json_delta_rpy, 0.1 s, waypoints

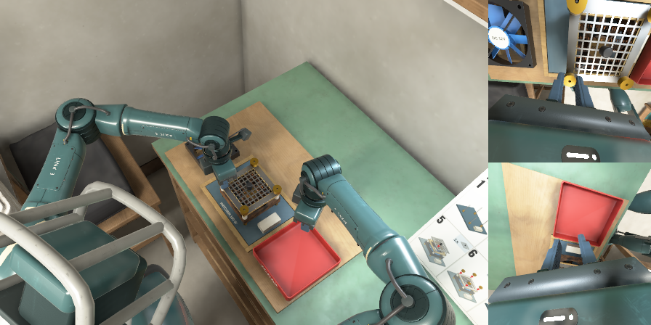R 454 -173 967, -1 0 -100, -100 -4 1, 33. L 470 85 910, 0 0 -100, -55 -83 0, 22. Base. Camera 39 -272 1854, 45 30 -84, 51 -86 -3

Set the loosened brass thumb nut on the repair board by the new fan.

{"right": {"position": {"x": -0.6, "y": -0.1, "z": 0.3}, "rotation": {"roll": 0.0, "pitch": 0.0, "yaw": 0.6}}, "left": {"position": {"x": 0.8, "y": -0.1, "z": -0.6}, "rotation": {"roll": 0.0, "pitch": 0.0, "yaw": 43.4}, "grip": 0.17}, "base": {"forward": 0.2, "left": 0.0, "turn_left": 0.0}}
